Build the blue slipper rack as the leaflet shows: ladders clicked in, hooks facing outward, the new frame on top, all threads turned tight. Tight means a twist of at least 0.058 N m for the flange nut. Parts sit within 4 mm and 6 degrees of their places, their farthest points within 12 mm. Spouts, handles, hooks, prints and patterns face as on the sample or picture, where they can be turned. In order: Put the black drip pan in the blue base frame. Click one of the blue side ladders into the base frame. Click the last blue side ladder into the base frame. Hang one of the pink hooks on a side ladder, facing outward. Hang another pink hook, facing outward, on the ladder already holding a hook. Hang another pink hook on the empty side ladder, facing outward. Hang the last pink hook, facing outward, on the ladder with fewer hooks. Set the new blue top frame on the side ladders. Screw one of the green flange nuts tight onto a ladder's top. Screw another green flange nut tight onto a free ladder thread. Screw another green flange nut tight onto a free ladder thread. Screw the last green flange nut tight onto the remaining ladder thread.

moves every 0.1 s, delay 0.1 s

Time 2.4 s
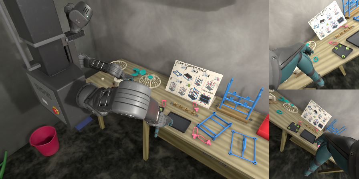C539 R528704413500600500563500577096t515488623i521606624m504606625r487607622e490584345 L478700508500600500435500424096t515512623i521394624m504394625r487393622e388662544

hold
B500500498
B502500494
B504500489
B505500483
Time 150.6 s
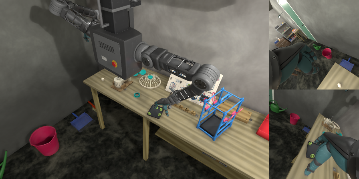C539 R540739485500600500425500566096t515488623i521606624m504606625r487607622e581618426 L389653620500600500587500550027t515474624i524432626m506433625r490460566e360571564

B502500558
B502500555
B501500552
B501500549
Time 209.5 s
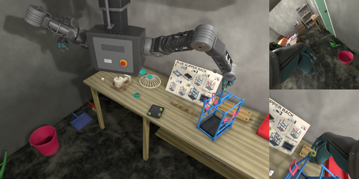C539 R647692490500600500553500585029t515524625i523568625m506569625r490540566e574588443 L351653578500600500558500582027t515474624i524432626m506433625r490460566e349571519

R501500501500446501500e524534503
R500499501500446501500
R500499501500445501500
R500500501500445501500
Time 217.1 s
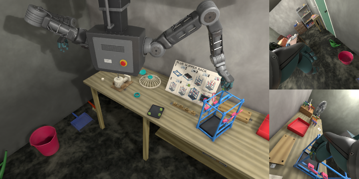C539 R648692490501600500544499410010t515533624i523556625m507559626r490543556e592570492 L351653578500600500558501582027t515474624i524432626m506433625r490460566e349571519

R499500500501555500500
R500500500500555500500
R500500500500554500500
R500499500500551500500
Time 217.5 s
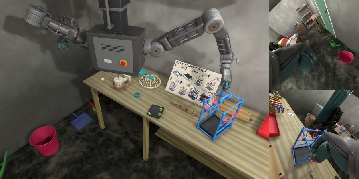C539 R648693491501600500464500407010t515533624i523556625m507559626r490543556e599582489 L351653578500600500558500582027t515474624i524432626m506433625r490460566e349571519

R500499500500546500500
R500499500500531501500
Ri500498500
R501500500500502500500t500510497i500499500
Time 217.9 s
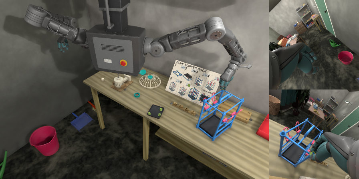C539 R647692490500600500419500441010t515533624i523556625m507559626r490543556e602588487 L351653578500600500558500582027t515474624i524432626m506433625r490460566e349571519

Rt500507498m499493497
Rt500506498i500500499m499494497
R500499500t500505499i500501500m499495498r500499501
R500499500500497500500t500503499i500500501m500498499
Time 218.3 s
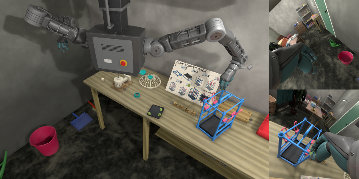C539 R648693491500600500419500441010t515532624i524556625m506559626r490543556e602588487 L351653578500600500558501582027t515474624i524432626m506433625r490460566e349571519

R500499500500494500500t500501500i500500501m501500500r500501500
R500499500500484500500t500498500i500502500m501503500r500501499e498491506
R500499500500472500500t500496500i500504499m500504500
R500500500500460500500t500491499i500511499m500510499r500498503
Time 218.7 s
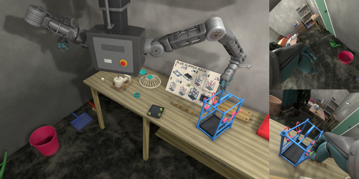C539 R648692491500600500431500428014t516531625i524558626m507561626r490543556e601585489 L351653578500600500558501582027t515474624i524432626m506433625r490460566e349570519

R499500500500452500500i500510500m500508499r500499505
R499499500500448500500t500497500m500505500r500499505
R500499500500447500500r500499505
R500500500500448500500m499500500r500499504e483474508
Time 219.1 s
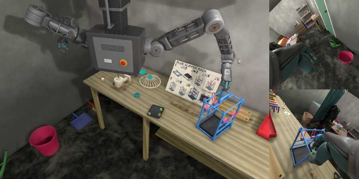C539 R647692490500600500497500400030t515524624i524568625m507570625r490542561e595574491 L351653578500600500558501582027t515474624i524432626m506433625r490460566e349570519

R500500500500448500500r500499504
R501499500500450500500m500499500
R500499500500453500500e486486494
R500500500500455501500e486493473
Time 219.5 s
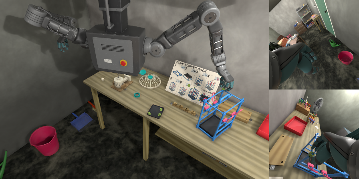C539 R648692490500600500567499426029t516524624i524569625m506569625r490541566e588565492 L351653578500600500558501582027t515474624i524432626m506433625r490460566e349571519

R500501501501455501500
R501500501501454500500
R501500501500451499500
R501500500500448499500
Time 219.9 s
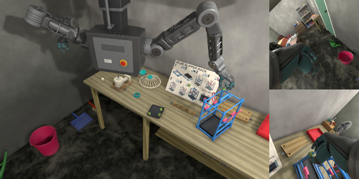C539 R647692491499600500599501485029t516524624i524569625m507569625r490541566e582567471 L351653579500600500558500582027t515474624i524432626m506433625r490460566e349571519

R500501500500447500500
R500501499500447500500
R501501500500447500500
R501500500500447500500
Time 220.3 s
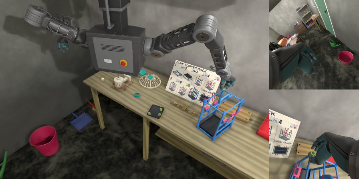C539 R647692490500600500580500560029t516524624i524569625m507569625r490541566e573581447 L351653578500600500558500582027t515474624i524432626m506433625r490460566e349571519

R501500501500447501500
R501500500500447501500
R501500501500447501500e523534503
R500499501500447501500
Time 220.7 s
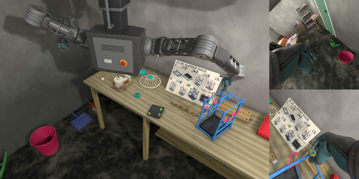C539 R648692490500600500512500599029t516524624i524569625m507569625r490541566e579598443 L351653578500600500558500582027t515474624i524432626m506433625r490460566e349571519

R500499501500447501500
R500499501500447501500
R500499502500447501500e530518527
R500500502500446501500
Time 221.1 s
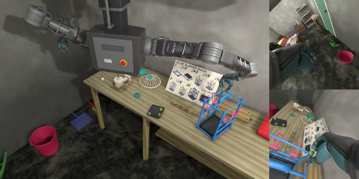C539 R648692490501600500437500578029t516524624i524569625m507569625r490541566e592606453 L351653578500600500558501582027t515474624i524432626m506433625r490460566e349571519

R500500502499446501500
R499500501499447500500
R499500501499447500500
R499500501499448501500e506503510
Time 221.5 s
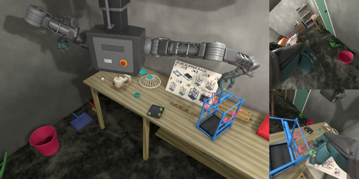C539 R648692490501600501400501509029t516524624i524569625m507569625r490541566e599609463 L351653579500600500558501582027t515474624i524432626m506433625r490460566e349571519

R500500502499457501500
R500500501500469500500
R500501500500484500500
R500501500500495500500
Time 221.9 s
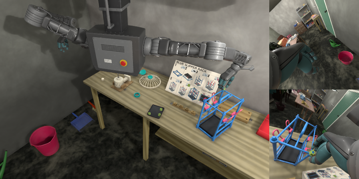C539 R648692491500600500411500454029t516524624i524569625m507569625r490541566e600609465 L351653578500600500558501582027t515474624i524432626m506433625r490460566e349571519

R500500501
hold
Rt499506500i500495500m500494500
R500500499t499511500i500490500
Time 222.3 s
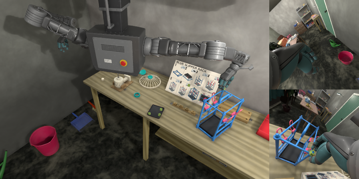C539 R648692491500600500412500452027t515526624i524568625m507567626r490541566e600609465 L351653578500600500558501582027t515474624i524432626m506433625r490460566e349571519

R500501498500501500500t500507500i500495500m500494500
R500501498500502500500t500504500i500497500m500494500
R500500499500503500500t500501499i500499499m500498499
R500500500500504500500t501505498i499497499m500497498r500500498
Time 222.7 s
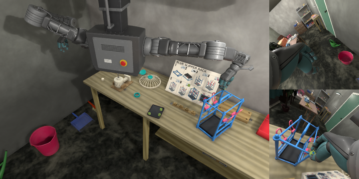C539 R648692490500600500411500455014t515533624i524561625m507562626r490541566e600609464 L351653578500600500558501582027t515474624i524432626m506433625r490460566e349571519

R500500500500505500500t501509497i499495499m499497498r500500497
R500500500500512500500t501506498i499497499
R500500500500522500500r500500497
R500500500500536500500i500497499m500497499r500500497
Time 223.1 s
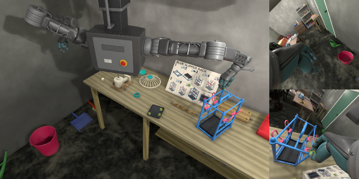C539 R648693490500600500404500473012t515534624i523560625m506561625r490541563e600609465 L351653578500600500558501582027t515474624i524432626m506433625r490460566e349571519

R500500500500548499500t500506499e495501490
R500500499500554499500r500500497
R500500499500555500500t500507498
R500500499500554500500t500508497i499497499m500496498r500501497e479491475
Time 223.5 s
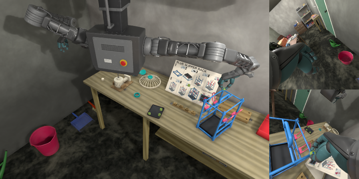C539 R648693490500600500412500547011t515534624i524559625m506562625r490541559e596608458 L351653578500600500558500582027t515474624i524432626m506433625r490460566e349571519

R500500499501554499500t501509497i499496499m500495498
R499500499501555499500
R499500500500555500500r499501499e467482473
R499500500500555500500
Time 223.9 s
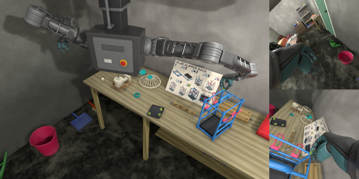C539 R648693490500600499475500597011t515535623i524559625m506562625r490542557e584602446 L351653578500600500558500582027t515474624i524432626m506433625r490460566e349571519

R499500500501554499500
R499500499500554499500
R499500499500555499500
R499500500500555499500
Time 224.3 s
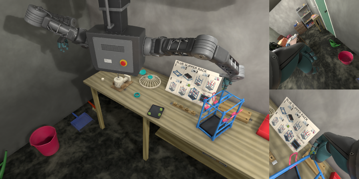C539 R648693490500600500554500584011t515535623i524559625m506562625r489542556e574588443 L351653578500600500558501582027t515474624i524432626m506433625r490460566e349571519

R499499500500553499500
R499499501500549500500
R499500500500543500500
R499500500499526499500
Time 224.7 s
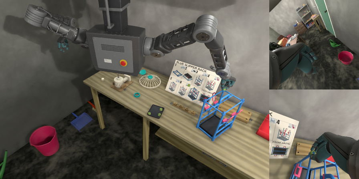C539 R647693490500600501597500526011t515535623i524559625m506562625r489542556e578572459 L351653579500600500558501582027t515474624i524432626m506433625r490460566e349571519

hold
Rt500506499m500496499r500501499
Rt500504499i499497499m500497499
R501500500500501500500t500506499m500496499e502497506
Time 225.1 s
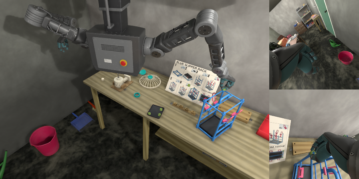C539 R647693490500600500598500518011t515534624i524559625m506562625r489543556e579570462 L351653579500600500558501582027t515474624i524432626m506433625r490460566e349571519

R500500500500508500500t500507498i499496499e506494514
R500499500500516500500t500508498i499495499m500495499
R500499500500528500500m500495498
R501499499500539500500
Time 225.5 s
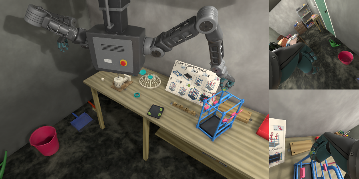C539 R647693490500600500600500493011t514534624i523558625m506562626r489543555e582567472 L351653578500600500558501582027t515474624i524432626m506433625r490460566e349570519

R500499500500543500500
R500500500500542500500t502511497m500494498
R500500500500540500500t503512496i499495498m500493497e512503527
R500500500500538500500t503508498i500497499m500495498
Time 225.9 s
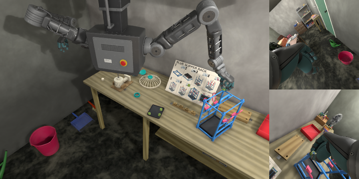C539 R648693490501600500577500436010t513534624i523558625m507562626r489543555e588565490 L351653579500600500558501582027t515474624i524432626m506433625r490460566e349570519

R499500500500531500500
R499500500500522501500
R499500500500512501500t506509497m499493497
Rt507510497i498496498
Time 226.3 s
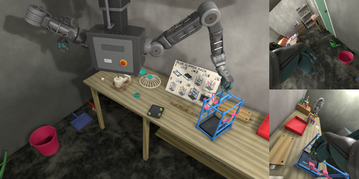C539 R647693490500600500551500414010t511535624i524558625m507562626r489543555e591568491 L351653578500600500558501582027t515474624i524432626m506433625r490460566e349570519

Rt507512497i498495498m499492497
hold
R500499500
Rt508512496i499494498
hold
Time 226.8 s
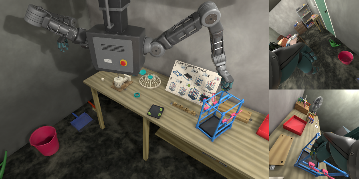C539 R647693490500600500551500414010t512535624i524558625m506562626r489543555e591568491 L351653578500600500558501582027t515474624i524432626m506433625r490460566e349570519

hold
R501500499500509500500
R501500499500514500500t508513496i498493497m500491496
R500500500500505500500
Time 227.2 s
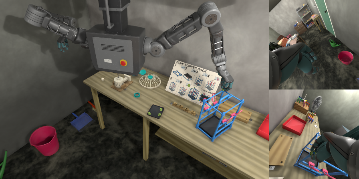C539 R648693490500600500544500410009t512535624i524558625m506562626r489543555e592570491 L351653578500600500558501582027t515474624i524432626m506433625r490460566e349570519

R499500500500492500500
R500499500500479500500
R500499500500472500500
R500499500500480500500
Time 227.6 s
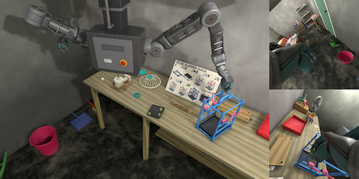C539 R647693490500600500560500420009t515535624i524558625m506561625r489543555e590567491 L351653578500600500558501582027t515474624i524432626m506433625r490460566e349570519

Rm500494497
R500499501
Rt499509497i498496499m500496498
hold
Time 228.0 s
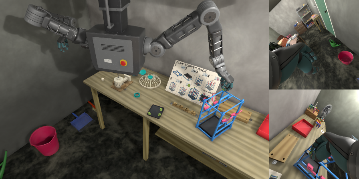C539 R647693490500600500569500427009t517535624i524559625m506560625r489543555e589566491 L351653578500600500558501582027t515474624i524432626m506433625r490460566e349570519

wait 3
R501499499
hold
R500499500
hold
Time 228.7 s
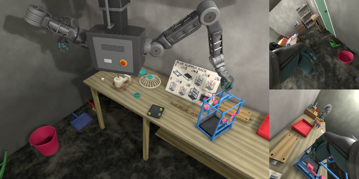C539 R647693490500600500569500427010t516535624i524560625m505561625r489543555e589566491 L351653578500600500558501582027t515474624i524432626m506433625r490460566e349570519

R500499500500499500500t500504499i499497499m500498499
R500499500500497500500t501500500i500499500m500499500
R500498500500493500500t500498500i500502500m500502500
R501498500500488500500t500496500i500504500m500504500
R500498500500489500500t499493500i500507500m500507500r500499502
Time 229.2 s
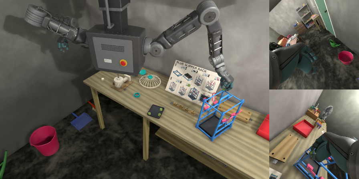C539 R647692490500600500574500433014t516533624i524561625m505562626r489543555e588565490 L351653578500600500558501582027t515474624i524432626m506433625r490460566e349570519

R499499500500494500500i500506500m501505500r500499505
Rm501502500
Ri500501500r500499505
Rr501499505
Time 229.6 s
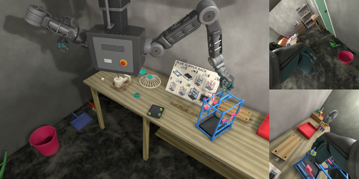C539 R647692490500600500579500439026t515527624i524567625m506568625r489542560e588565489 L351653578500600500558501582027t515474624i524432626m506433625r490460566e349570519

Rr501499504
Rr500499503
R500501500r500499502
hold
